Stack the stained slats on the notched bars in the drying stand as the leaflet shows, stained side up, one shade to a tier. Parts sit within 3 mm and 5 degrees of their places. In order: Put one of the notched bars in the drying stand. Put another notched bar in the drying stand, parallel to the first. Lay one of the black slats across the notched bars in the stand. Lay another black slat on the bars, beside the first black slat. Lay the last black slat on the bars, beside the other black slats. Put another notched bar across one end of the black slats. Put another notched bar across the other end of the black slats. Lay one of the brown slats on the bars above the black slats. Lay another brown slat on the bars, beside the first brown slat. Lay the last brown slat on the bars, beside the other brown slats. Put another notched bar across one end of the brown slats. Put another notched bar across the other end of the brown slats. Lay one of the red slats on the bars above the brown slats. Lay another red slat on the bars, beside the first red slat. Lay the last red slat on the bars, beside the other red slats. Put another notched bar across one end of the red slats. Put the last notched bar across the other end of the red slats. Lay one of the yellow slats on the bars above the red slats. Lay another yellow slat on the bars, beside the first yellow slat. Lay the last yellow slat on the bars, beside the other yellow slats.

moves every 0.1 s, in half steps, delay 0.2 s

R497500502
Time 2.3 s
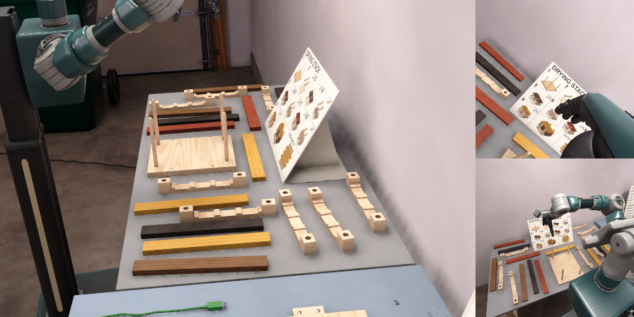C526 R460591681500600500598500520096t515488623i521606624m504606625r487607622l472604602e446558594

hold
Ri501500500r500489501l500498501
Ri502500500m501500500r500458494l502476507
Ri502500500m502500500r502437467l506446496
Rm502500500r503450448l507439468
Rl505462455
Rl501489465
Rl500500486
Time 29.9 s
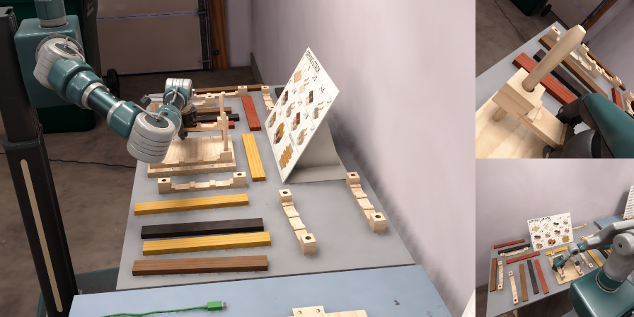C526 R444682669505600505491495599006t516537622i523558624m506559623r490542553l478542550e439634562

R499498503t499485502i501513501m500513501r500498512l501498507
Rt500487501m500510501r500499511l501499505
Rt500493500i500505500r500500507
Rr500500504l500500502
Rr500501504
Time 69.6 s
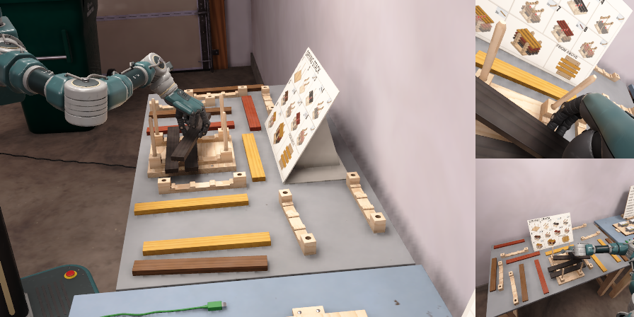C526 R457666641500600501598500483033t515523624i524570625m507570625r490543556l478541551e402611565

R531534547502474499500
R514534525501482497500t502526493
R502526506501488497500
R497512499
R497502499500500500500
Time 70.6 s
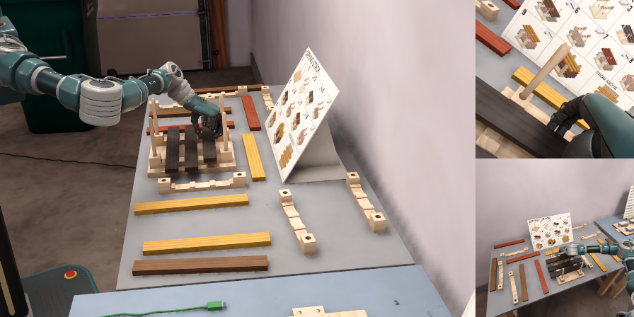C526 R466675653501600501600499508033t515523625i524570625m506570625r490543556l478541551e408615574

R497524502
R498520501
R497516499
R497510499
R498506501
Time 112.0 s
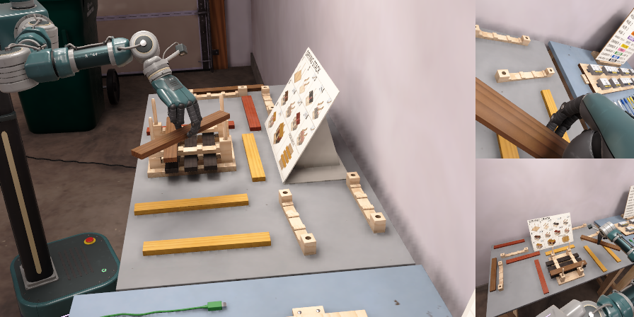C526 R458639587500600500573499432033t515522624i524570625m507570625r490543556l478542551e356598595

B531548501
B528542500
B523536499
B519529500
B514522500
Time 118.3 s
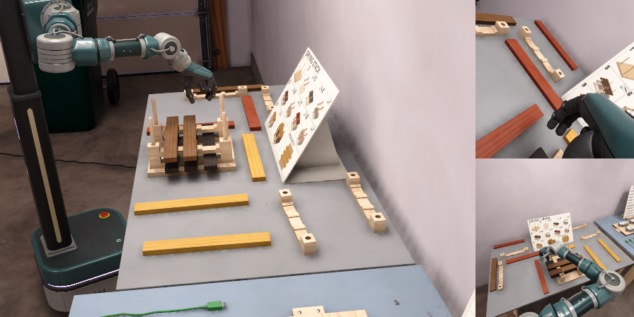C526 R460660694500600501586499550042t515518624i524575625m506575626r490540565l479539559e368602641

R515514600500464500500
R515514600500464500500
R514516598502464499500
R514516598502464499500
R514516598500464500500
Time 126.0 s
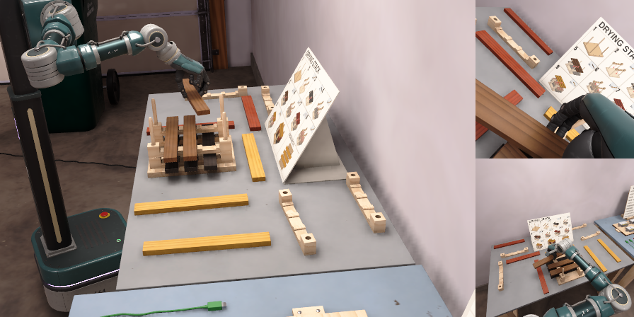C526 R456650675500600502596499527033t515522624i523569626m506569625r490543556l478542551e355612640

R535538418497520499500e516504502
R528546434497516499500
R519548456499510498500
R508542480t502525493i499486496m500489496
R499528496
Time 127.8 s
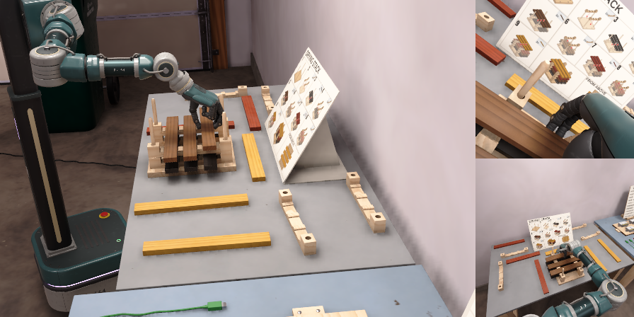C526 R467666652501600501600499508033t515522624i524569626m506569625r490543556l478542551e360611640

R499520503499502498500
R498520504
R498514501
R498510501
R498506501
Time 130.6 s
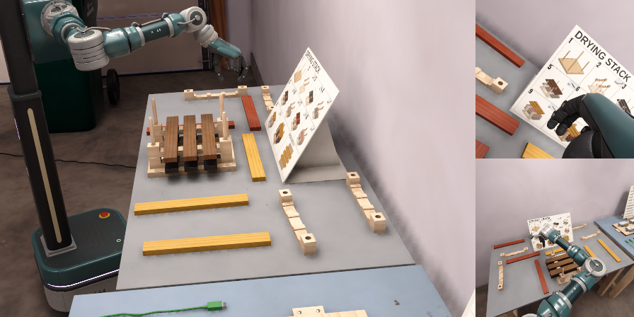C526 R486643692501600500600499507042t515519624i524575626m506575625r490540566l478539559e386603647

R540538591
R538540590500500500500
R538542590e566494560
R538542587e562494562
R539540589
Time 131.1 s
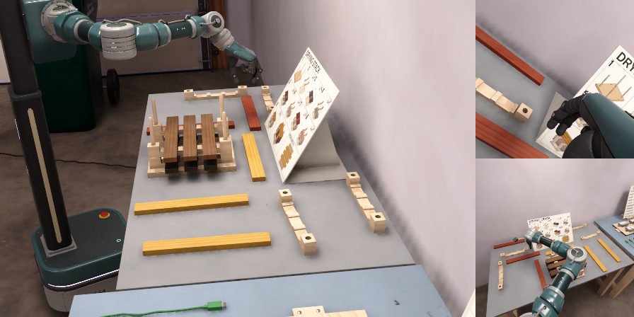C526 R497654717501600501600499507042t515519624i524575626m506575625r490540566l478539559e405601660

R539542589
R538544587
R537544586
R537546586500498500500
R533546579
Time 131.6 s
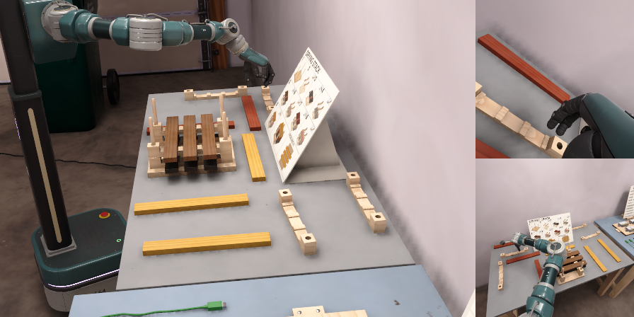C526 R509666741500600501600499507042t515519624i524575626m506575625r490540566l478539559e422602679

R527544566
R518536543e517518556
R508528523501500497500
R500514507
R498504501
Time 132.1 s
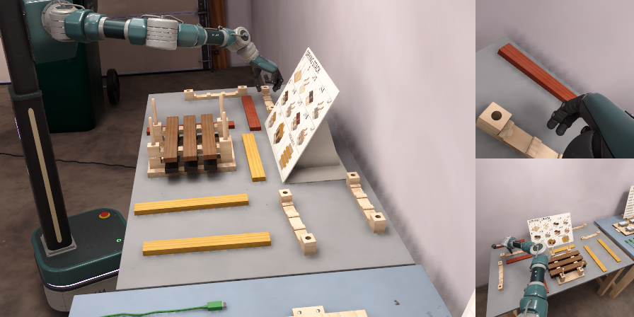C526 R517678758500600501600500508042t515519624i524575626m506575625r490540566l478539559e431608699

R497498499
hold
R496500501t500502500i500498500m500498500
R497512499t500505499i499496499m500497499l501500500
R498524501t500502500i500498500m500499500
R498530501
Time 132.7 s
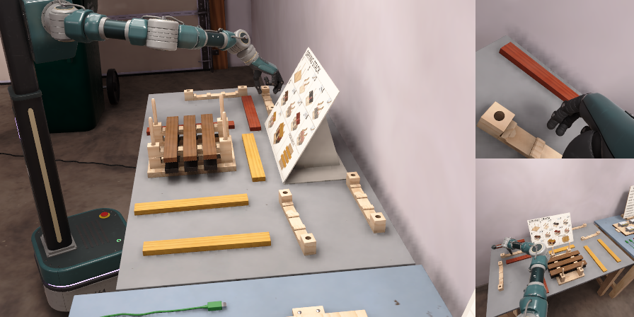C526 R517680758501600501600499508040t515519624i524574626m506574625r490540566l478539559e431609701

R498530501
R496526501
R496522501
R497512499
hold
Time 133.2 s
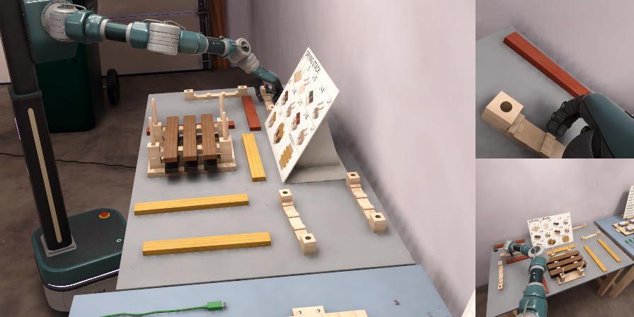C526 R517688758500600501600499508037t515521624i524573626m506573625r490540566l479539559e431613703

hold
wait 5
R494498499t500505500i500494500m500495500
Rt500510500m500489500
R497498499t500510500i500493500
Rt500504500i500493500m500495500
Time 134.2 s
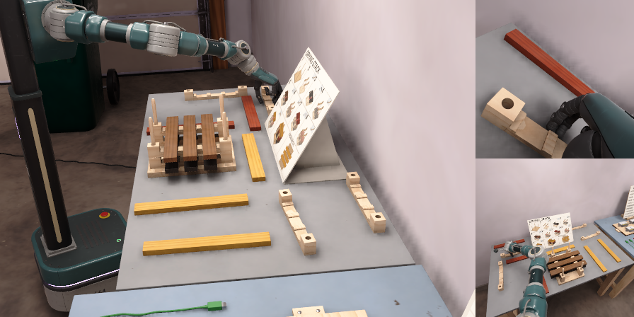C526 R517689758501600501600499508032t515523624i524570626m506570625r490540566l479539559e431614703

Rt500506498i499496499m500497498
Rt502521493i498491496m499491495r500500498l500500498
Rt504533487i497485494m499486493r500500497
Rt504534486i498484494m499484493l500500497
R496482501i498483495r500500497
R496458498t504533486i498483494r500500497l501501498
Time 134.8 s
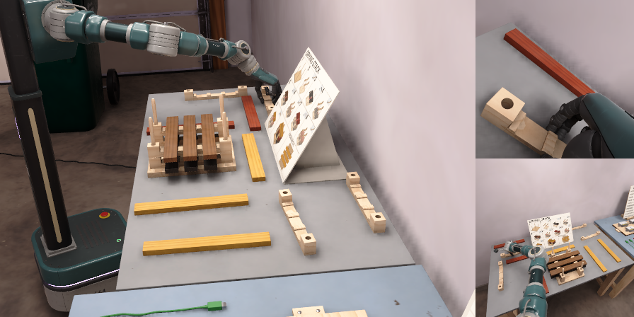C526 R517690758500600501600499508023t515528624i523566625m506565625r490540564l479539558e431614703

R493432490499508498500r500500497l501501498e498462482
R487410480499518498500r500500497l500501498
R480400465500524500500
R473406451501528502500t503532486r500501497l500500498
R467418435500530500500
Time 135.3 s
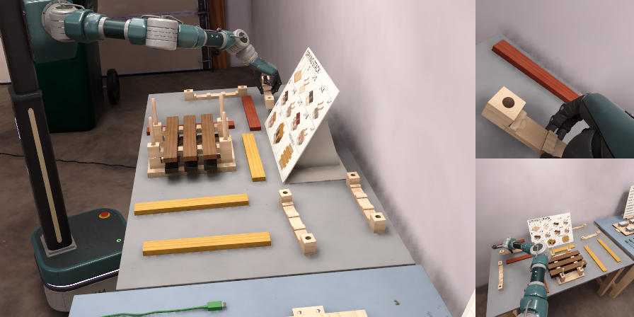C526 R516677755502600501600498502022t515529624i524566625m506566625r490540560l479541554e431607698

R463428426498532501500t503531487l500501498
R461438418498532501500
R459446415499534503500r499501499e464480442
R455454410499536503500e464482445
R454460408498536501500
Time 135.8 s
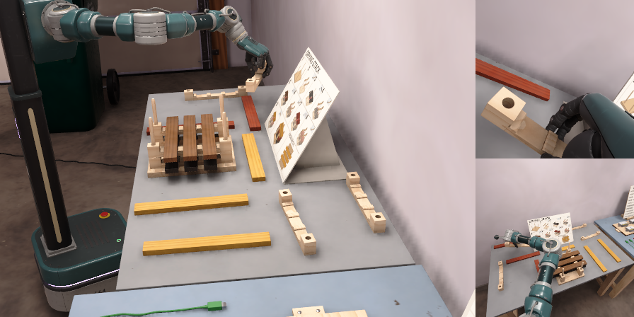C526 R508655737502600501597498474022t515529624i524565625m506566625r490541557l478541552e424599683

R453466406500536500500i498484495r500502499
R454472404501536502500
R453474402498538501500
R453476402498538501500
R454480404498538501500
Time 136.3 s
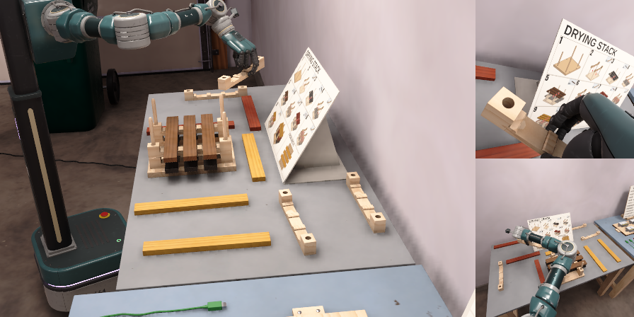C526 R496645712502600501583499444022t515529624i524566625m506566625r490543556l478542551e413597667

R453482402499538503500
R453484402499536503500
R451486400498536501500
R453486402500536500500
R453486402500534500500
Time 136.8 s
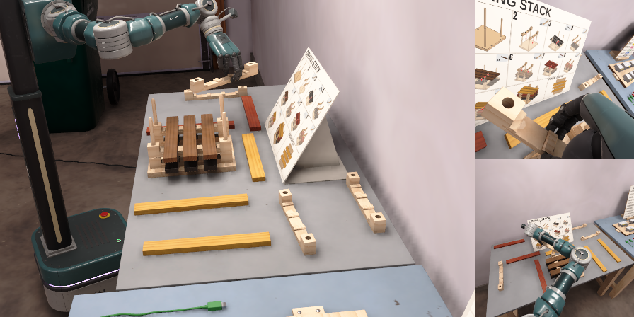C526 R484640685501600500558499419022t515529624i524566625m506566625r490543556l478542551e401600656

R453488402498534501500
R453490402498532501500t503530488m500485494
R453492402498530501500
R453494402500530500500
R453498406500526500500e462520486
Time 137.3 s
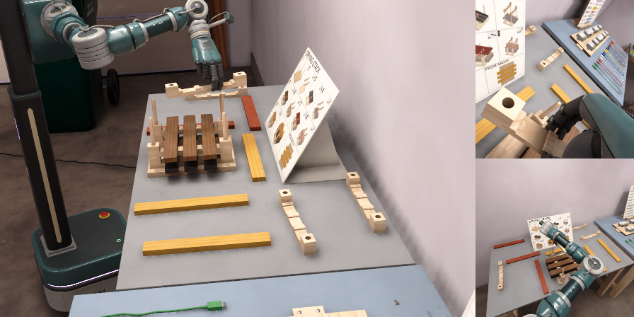C526 R472637658501600500530499404022t515529624i524566625m506566625r490543556l478542551e388603648

R459504415498520501500e463526488
R467514435498514501500e472514490
R479522464e478504493
R489520483t503529488i498485495e488504496
hold
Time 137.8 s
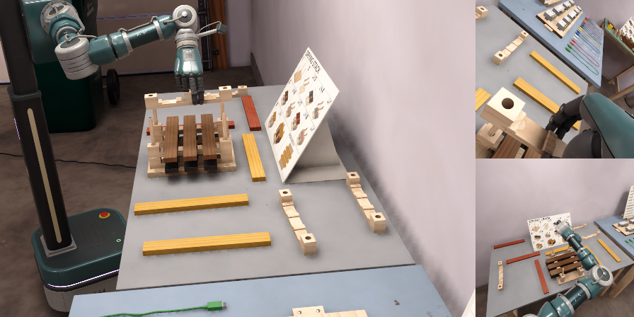C526 R462638634501600500509500400022t515529624i524566625m507566625r490543556l478542551e378608644

R498500501
hold
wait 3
R498498504
hold
hold
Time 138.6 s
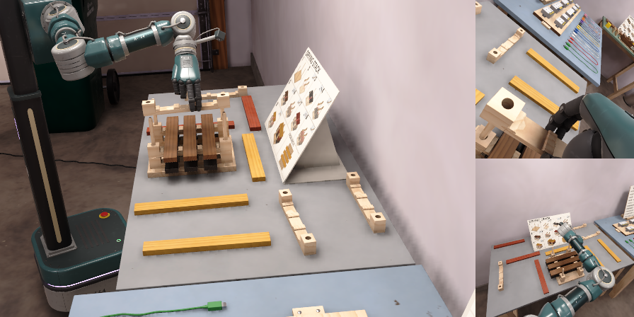C526 R460641632501600499508499400022t515529624i525566625m507566625r490543556l478542551e376608643

hold
R498502501499502503500
R498504504498504504500
R498506504499504503500
R497508502499502503500
R496510501
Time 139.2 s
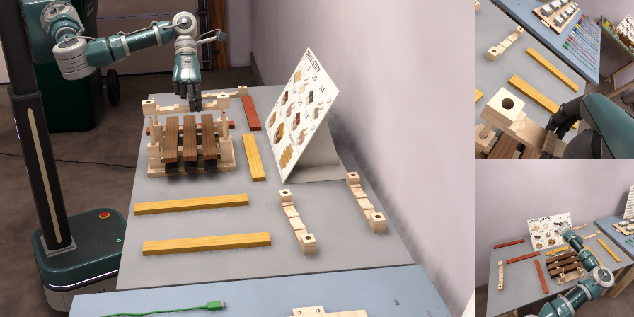C526 R460642632499600499507499400022t515529624i525566625m507566625r490543556l478542551e377608644

R498512501
R498514501
R498518501
R497526502
R497536502
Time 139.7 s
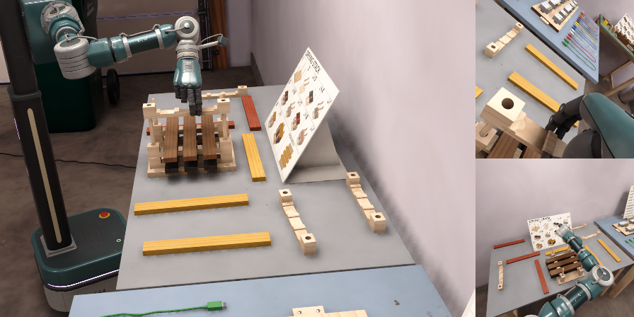C526 R461645632498600499506499400022t515529624i525566625m507566625r490543556l478542551e377608644

R498550501t504529489i497485495m499484493
R497560499
R497556499
R498546501
R498534501
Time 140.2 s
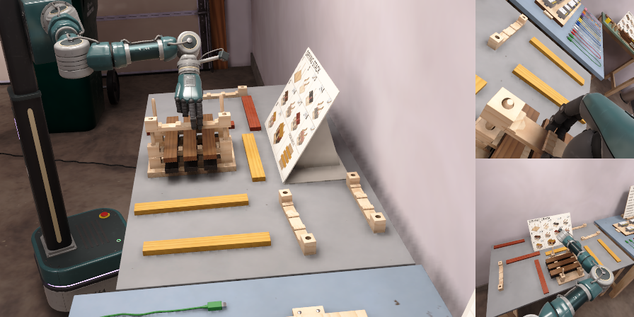C526 R461658632498600499506499400022t515529624i524566625m507566625r490543556l478542551e376607643

R497522502
R497512502
R498506501
hold
hold
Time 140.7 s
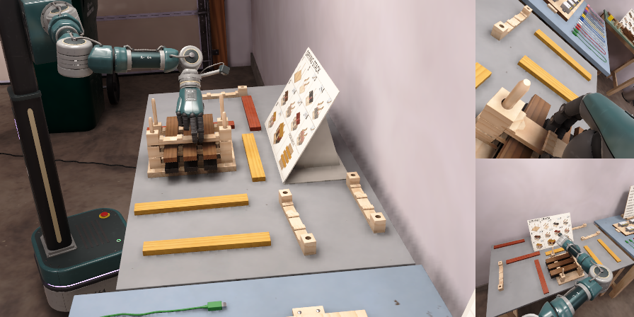C526 R461666632498600499506499400022t515529624i524566625m507566625r490543556l478542551e377607644

Rt503523492i498489497m499488495
Rt501508498i499496499m499496499
R498496501t500499500i500501500m500501500
Rt500499500i500501500
R497494502t500499500i500502500m501502500
R497490502t500499500i500502500m500502500
R499470503t500494500i500505500m500505500r500499501l500499501
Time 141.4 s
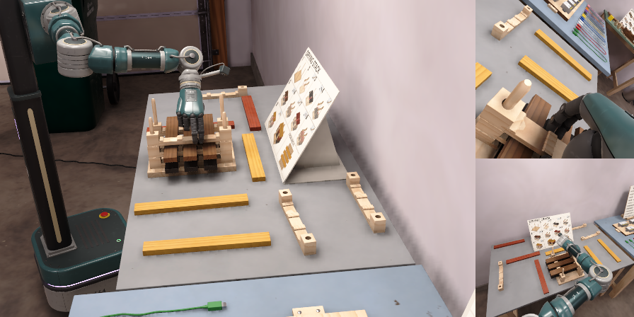C526 R461667632498600499506499400027t515526624i524567625m507568626r490543556l478542551e377607644

R502446506i500505500r500499502l500500503e501506502
R507422517i500503500r500498506l500498505e509502503
R514408529t500499500m499501500r500499504l500499503e525498510
R527412549r500499507l501498504e540486514
R539426567r500499505
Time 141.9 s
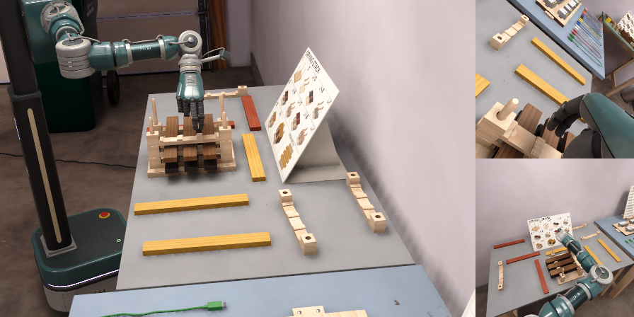C526 R462653634498600499506499400037t515520624i524573625m507573626r490541560l478540555e377608644

R548450581500500500500r500499503l501499503
R554470589r500500502
R556488593r500500501
R555500595
R552510595
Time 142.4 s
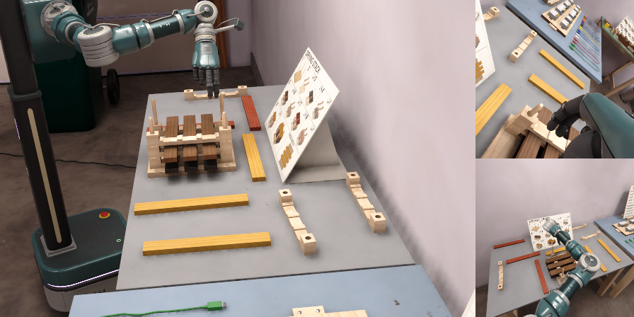C526 R474639654498600499506499400037t515521624i524573625m506573626r490540566l479539559e393602651

R550516594501498497500
R546518596e560486559
R543518599e560484566
R535518601
R527522604
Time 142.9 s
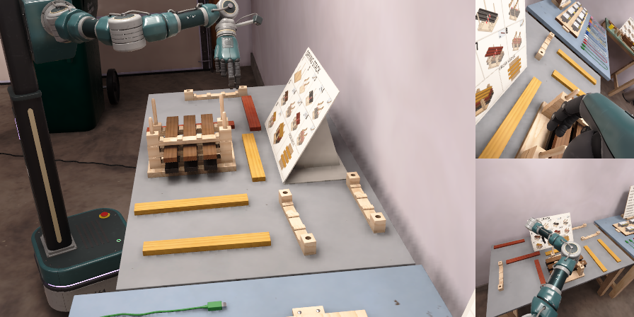C526 R489643680499600499507499400037t515521624i524573625m506573626r490540566l479539559e411597665

R517522606
R508520607
R501520607e533502565
R494522607501498497500
R486520607
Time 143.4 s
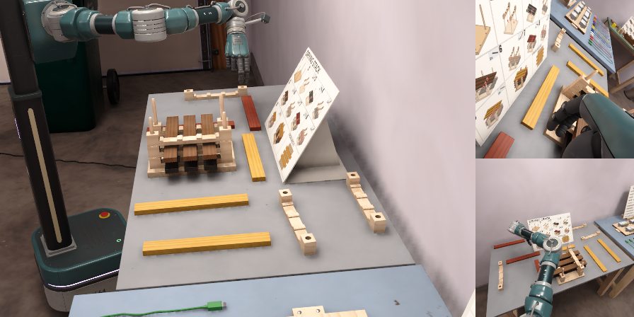C526 R495649709499600499507499400037t515521624i524573625m506573626r490540566l479539559e424597684

R477520608e523500564
R470520608e522486570
R464518605e517478570
R459522601e513482568
R459522598e512496569
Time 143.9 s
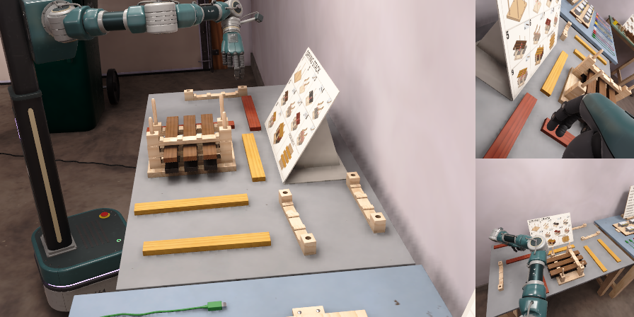C526 R490655738500600499507499400037t515521624i524573625m506573626r490540566l479539559e431596701

R459528598e508504571
R459534598e505504578
R460538596502500499500e504510579
R461546590e500524574
R469558573e499538568
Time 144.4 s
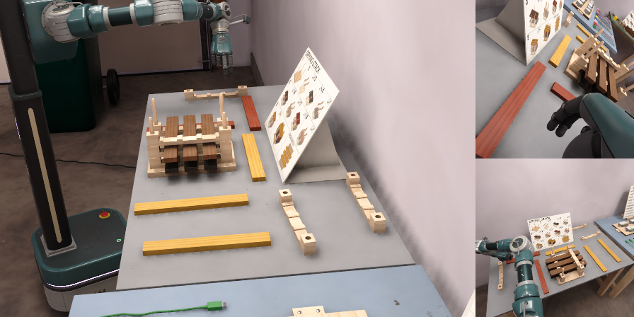C526 R479663765500600499508499400037t515521624i524573625m506573626r490540566l479539559e434594721

R476562554
R484554530
R492540513
R497520502
hold
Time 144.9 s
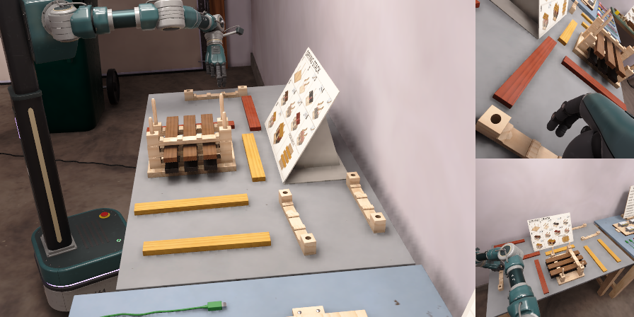C526 R473678780500600499507499400037t515521624i524573625m506573626r490540566l479539559e434602736

hold
R497512499
R499526498
R499532498500498500500
R497530499
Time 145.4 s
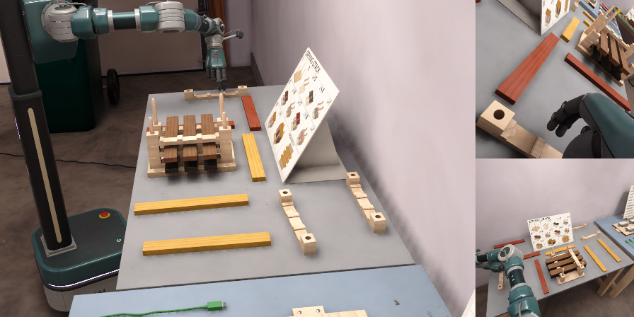C526 R473682780501600500507500400037t515521624i524573625m506573626r490540566l479539559e434604737

R496528501
R498524501
R498512501
hold
hold
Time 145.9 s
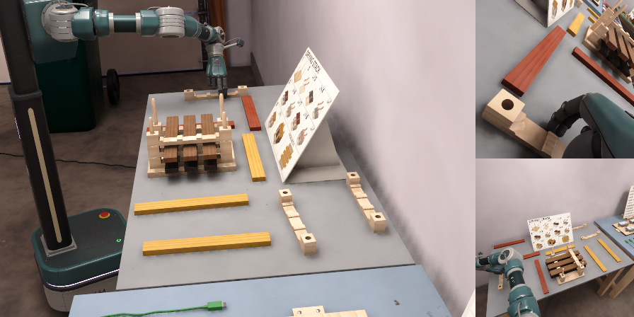C526 R473689780500600500508500400037t515521624i524573625m506573626r490540566l479539559e433609739

hold
Rt500502500i500497500m500497500
Rt500508500i500491500m500491500
Rt500510500i500492500m500494500
Rt500504500m500494500
Rt501504499i500497499m500496498
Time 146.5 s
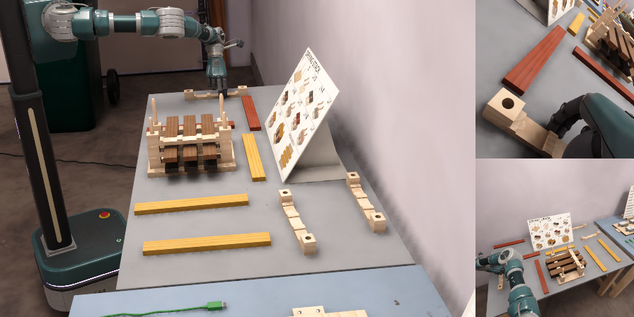C526 R473690780500600500508500400027t515525624i524567626m506567626r490540566l479539559e433610739

Rt502518494i499490497m500490496r500500498l500501498
Rt504532488i498484495m499485493r500500497l501500497
Rt504535486i497483494m499484493r500500497l501500497
R497494499t504535485i497482493m499482492r500500497l501501497
R497472499500498500500i497481493r500500497l501501498e502478499
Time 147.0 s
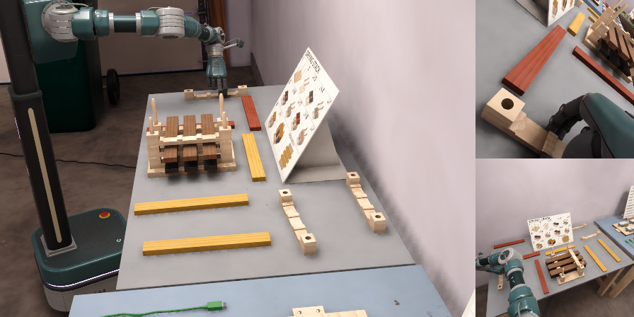C526 R473690780500600500508500400022t515528624i524565625m506565625r490540564l479539557e433610739

R498448497500494500500r500500497l500500498
R497432495499482498500t504533486i498482494r500500497l500500498
R495428492500470500500t503532487m500484493l500500498
R494428487500464500500t503531487i498483494r500501497l500501498
R492432484500462500500t503530488
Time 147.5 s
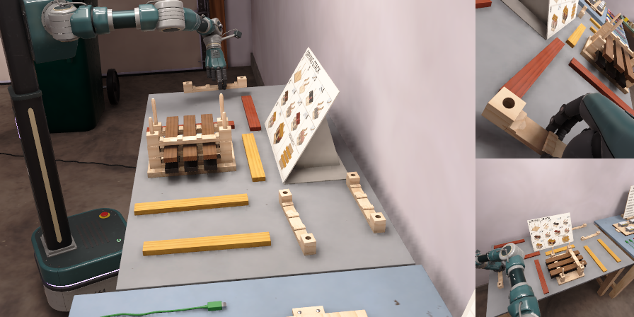C526 R473679779501600500518499402022t515528624i523565625m506565625r490540559l479540553e434603735

R492438481498462501500t503529489i498484495m499485494l500501499
R493442478498462501500t503528489i498485495r499501499l500501499e494456451
R491446475500462500500t503528490e492460443
R489448472500462500500t502527490m499486494r499501499e488464438
R488452467501462502500t502526490i498486495r500502499e485468433
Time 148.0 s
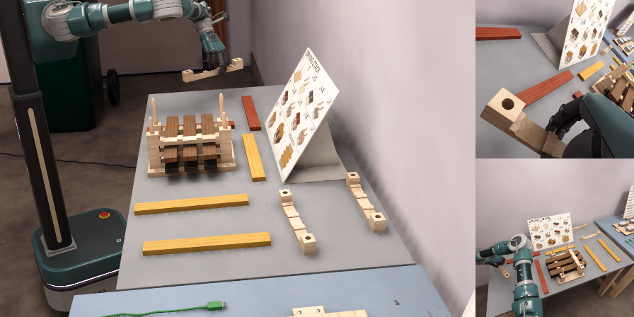C526 R472661773501600500551499414022t515528624i524565625m507565625r490541557l478541551e434590721

R487456465499462503500t502526491
R488460463500462500500
R486464461500462500500
R485466459500462500500
R487468458500462500500
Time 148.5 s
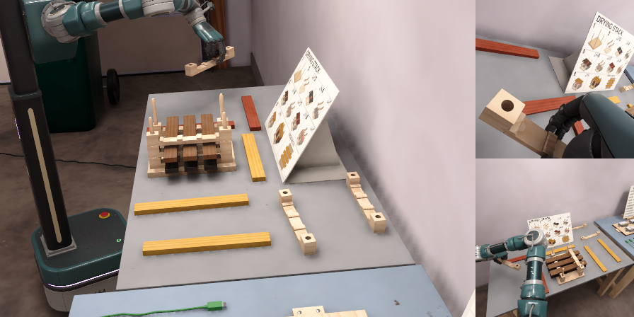C526 R469650764501600500578500438022t514527624i524564625m507565625r490543556l478541551e429582703

R486472457500462500500t504527490i498487496
R486476457500462500500
R485478455500462500500
R485480455500462500500e450520420
R485482455500462500500e447522427
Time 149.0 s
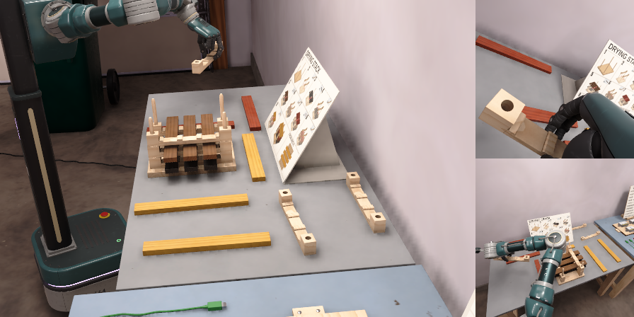C526 R466642752500600500595500470022t514528624i524564625m507565625r490543556l478541551e420583681

R485484455500462500500
R485486452500464500500
R485486452500462500500
R484488453500462500500
R484492453502462499500
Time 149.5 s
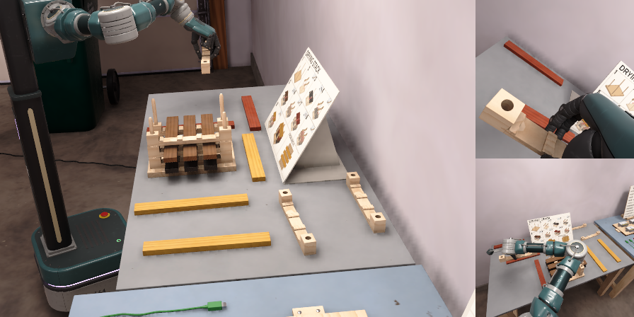C526 R463638739500600500600500505022t515528624i524564625m507565625r490543556l478541551e406590662

R485492452502462499500
R484492450500462500500
R484492450500462500500
R484494450500462500500t505527490
R484496450500462500500
